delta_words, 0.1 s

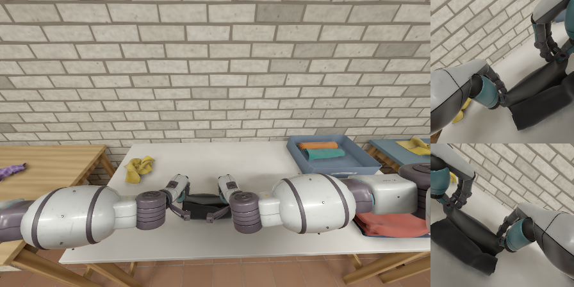R 39 583 385, -4 96 28, -13 -28 95, 0, tips 22 52 151, 32 69 154, 5 67 153. L -136 595 396, 4 96 27, -13 27 -95, 0, tips 21 -51 151, 29 -70 154, 6 -67 153. Base. Head 0 38. Camera 1501, 0 62 79, 100 0 0

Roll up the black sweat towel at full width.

R near 5 tipaway 0t504525489i497480491m502492496 L near 4 tipaway 1 cw 1t504475489i499520491m501507497 B500500500
